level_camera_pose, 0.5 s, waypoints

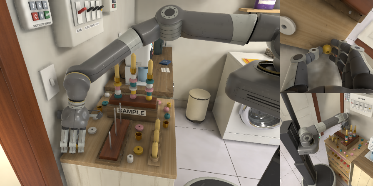R -259 535 523, -16 97 -16, 22 -12 -97, 26, tips 0 -23 175, 30 22 177, 0 26 178, -30 22 177. Base. Camera 564, 1 48 87, 100 -2 0
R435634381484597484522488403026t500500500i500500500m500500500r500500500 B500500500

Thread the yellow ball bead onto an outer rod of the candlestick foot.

R440624382484598490509491401012t500506499i500499500m500492498r500499500
